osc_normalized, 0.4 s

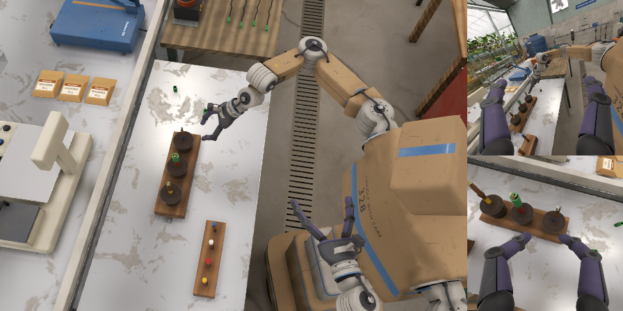R 515 -436 199, 64 -4 -77, -6 -100 1, 46, tips 0 -32 146, 0 31 147. L 277 -4 510, 4 -100 -7, -97 -2 -25, 126, tips 0 75 146, 0 -74 147. Base. Camera 571 292 1387, -11 -46 -88, -99 15 4

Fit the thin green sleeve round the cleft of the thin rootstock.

[0.020, -0.052, -0.033, 0.013, 0.005, 0.000, 0.28, 0.000, 0.000, 0.000, 0.000, 0.000, 0.000, 0.025, -0.068, -0.006, 0.013, 0.005, 0.000, -1.00, 0.000, 0.000, 0.000, 0.000, 0.000, 0.000, 0.210, -0.442, -0.046]
